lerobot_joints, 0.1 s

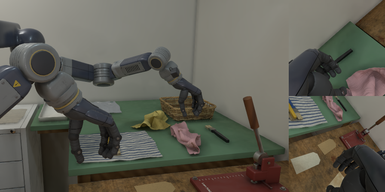R joints 63 67 -61 121 81 -89 4, 400 -174 132, 0 0 -100, 71 70 0, 40, tips 15 20 124, 21 75 126, 4 74 125, -13 75 122, -27 77 109. L joints 41 79 -70 75 46 -77 43, 655 274 107, 4 1 -100, -97 -25 -4, 30, tips 15 -25 125, 21 -69 125, 4 -69 126, -12 -70 122, -28 -72 109. Torso joints 465. Base. Camera 555 -720 385, -7 97 -21, 100 8 2
{"right_j1.pos": 63.4, "right_j2.pos": 67.4, "right_j3.pos": -60.5, "right_j4.pos": 121.3, "right_j5.pos": 80.5, "right_j6.pos": -88.9, "right_j7.pos": 4.0, "right_grip.pos": 41, "right_thumb_x.pos": 14.7, "right_thumb_y.pos": 19.8, "right_thumb_z.pos": 124.2, "right_index_x.pos": 21.1, "right_index_y.pos": 74.6, "right_index_z.pos": 125.6, "right_middle_x.pos": 3.9, "right_middle_y.pos": 74.3, "right_middle_z.pos": 125.3, "right_ring_x.pos": -12.9, "right_ring_y.pos": 75.3, "right_ring_z.pos": 121.6, "right_little_x.pos": -27.4, "right_little_y.pos": 77.0, "right_little_z.pos": 109.2, "left_j1.pos": 40.6, "left_j2.pos": 79.1, "left_j3.pos": -69.8, "left_j4.pos": 74.5, "left_j5.pos": 46.2, "left_j6.pos": -77.0, "left_j7.pos": 43.5, "left_grip.pos": 31, "left_thumb_x.pos": 15.3, "left_thumb_y.pos": -24.7, "left_thumb_z.pos": 124.5, "left_index_x.pos": 20.9, "left_index_y.pos": -69.2, "left_index_z.pos": 125.2, "left_middle_x.pos": 4.1, "left_middle_y.pos": -69.4, "left_middle_z.pos": 125.5, "left_ring_x.pos": -12.2, "left_ring_y.pos": -70.0, "left_ring_z.pos": 121.5, "left_little_x.pos": -27.8, "left_little_y.pos": -71.9, "left_little_z.pos": 109.3, "t1.pos": 465.2, "forward.pos": 0.0, "left.pos": 0.0, "turn_left.pos": 0.0}

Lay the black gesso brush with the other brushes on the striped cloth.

{"right_j1.pos": 63.5, "right_j2.pos": 67.4, "right_j3.pos": -60.5, "right_j4.pos": 121.3, "right_j5.pos": 80.5, "right_j6.pos": -88.9, "right_j7.pos": 3.9, "right_grip.pos": 42, "right_thumb_x.pos": 14.8, "right_thumb_y.pos": 19.6, "right_thumb_z.pos": 124.2, "right_index_x.pos": 21.1, "right_index_y.pos": 74.7, "right_index_z.pos": 125.6, "right_middle_x.pos": 3.9, "right_middle_y.pos": 74.4, "right_middle_z.pos": 125.3, "right_ring_x.pos": -12.8, "right_ring_y.pos": 75.3, "right_ring_z.pos": 121.6, "right_little_x.pos": -27.3, "right_little_y.pos": 77.4, "right_little_z.pos": 109.2, "left_j1.pos": 36.2, "left_j2.pos": 80.8, "left_j3.pos": -69.4, "left_j4.pos": 61.0, "left_j5.pos": 47.5, "left_j6.pos": -70.8, "left_j7.pos": 38.0, "left_grip.pos": 30, "left_thumb_x.pos": 15.4, "left_thumb_y.pos": -25.2, "left_thumb_z.pos": 124.5, "left_index_x.pos": 20.9, "left_index_y.pos": -68.8, "left_index_z.pos": 125.2, "left_middle_x.pos": 4.1, "left_middle_y.pos": -68.9, "left_middle_z.pos": 124.8, "left_ring_x.pos": -12.1, "left_ring_y.pos": -69.5, "left_ring_z.pos": 121.5, "left_little_x.pos": -27.8, "left_little_y.pos": -71.3, "left_little_z.pos": 109.3, "t1.pos": 465.2, "forward.pos": 0.0, "left.pos": 0.0, "turn_left.pos": 0.0}
